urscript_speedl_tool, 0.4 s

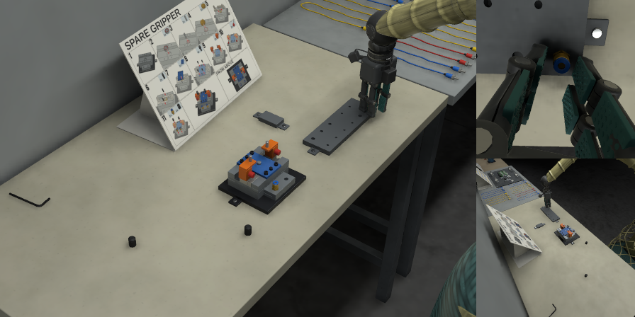R 362 1128 1624, 0 100 0, 79 0 61, 28. Base. Camera 1164, 0 63 78, 100 0 0

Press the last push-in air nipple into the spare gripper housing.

speedl(in_tool([0.001, 0.001, 0.000, 0.00, 0.00, 0.00]), a=5)
rq_move(255)
set_base([0.000, 0.000, 0.000])
